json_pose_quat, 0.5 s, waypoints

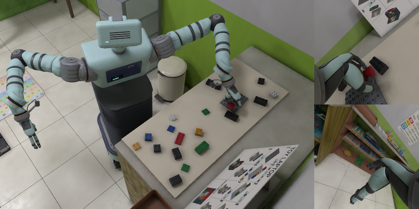R 263 -498 823, 0 0 -100, 100 0 0, 81, tips 13 -10 103, 18 89 104, 3 90 105. L 504 435 868, 11 -5 -99, -91 -40 -8, 16, tips 14 -19 91, 15 -58 92, 6 -37 56. Base. Camera 1049 -216 1892, -55 24 -80, 41 91 0
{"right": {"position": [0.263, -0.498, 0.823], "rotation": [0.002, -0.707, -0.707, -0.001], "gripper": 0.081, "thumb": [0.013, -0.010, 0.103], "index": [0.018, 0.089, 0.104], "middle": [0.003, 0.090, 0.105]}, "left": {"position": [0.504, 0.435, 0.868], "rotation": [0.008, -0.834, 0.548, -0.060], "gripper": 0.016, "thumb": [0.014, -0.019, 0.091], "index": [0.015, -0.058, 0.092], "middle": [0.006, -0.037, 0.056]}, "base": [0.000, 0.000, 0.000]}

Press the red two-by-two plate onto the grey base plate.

{"right": {"rotation": [0.003, -0.707, -0.707, 0.000]}, "left": {"position": [0.456, 0.529, 0.858], "rotation": [0.011, -0.821, 0.565, -0.082], "gripper": 0.001, "thumb": [0.014, -0.021, 0.090], "index": [0.015, -0.055, 0.090]}}
